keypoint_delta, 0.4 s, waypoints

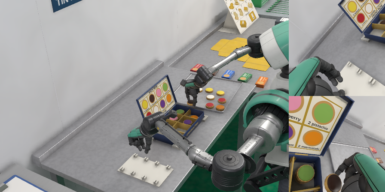R 163 1020 1674, 0 100 1, -39 0 92, 25, tips 15 19 124, 15 74 125, 6 44 67, -10 41 59, -22 40 54. L -69 959 1232, 0 100 1, 60 0 -80, 14, tips 15 -32 124, 23 -62 126, 7 -61 125, -10 -40 66, -21 -39 59. Base. Camera 1089, -4 50 86, 100 7 0

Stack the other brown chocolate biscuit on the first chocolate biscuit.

R409502409493501510507501485t500505499i501494499m500500500r500500500l500500500 L500500500498500504503500496t500500500i500500500m500500500r500500500l500500500 B500500500
